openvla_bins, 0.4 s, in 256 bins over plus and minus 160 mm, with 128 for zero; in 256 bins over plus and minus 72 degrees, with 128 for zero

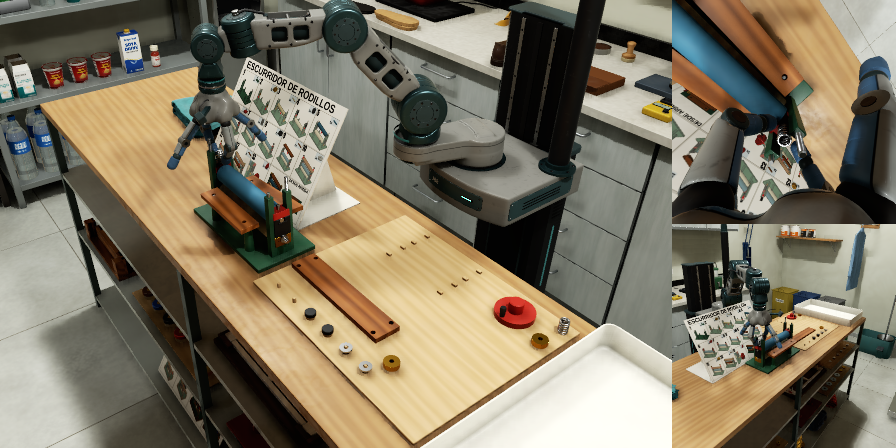R -270 -164 1525, 0 83 56, -60 -45 66, 34, tips 0 -26 157, 118 0 143, 0 27 157, -115 0 145. Base. Camera 875, 0 -83 -56

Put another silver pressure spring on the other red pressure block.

129 85 98 128 127 129 55 128 128 128 130 128 126 128 128 128 124 128 126 128 128 128
